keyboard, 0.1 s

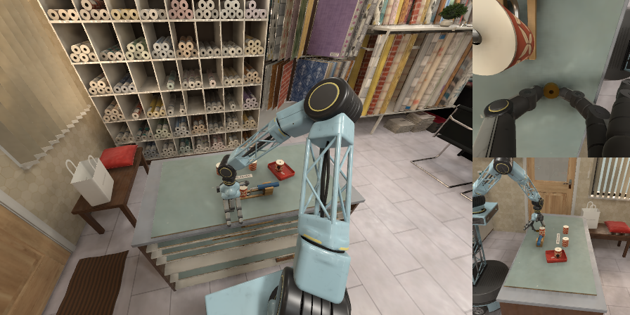R -33 816 575, 0 100 -1, 22 -1 -97, 27, tips 0 -26 176, 30 121 160, 0 24 178, -30 124 158. Base. Camera 1692, 0 64 76, 100 0 0

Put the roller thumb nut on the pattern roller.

> x17 thumb 0 3 -1 index 0 -2 2 middle 0 -5 -2 ring 0 -2 2
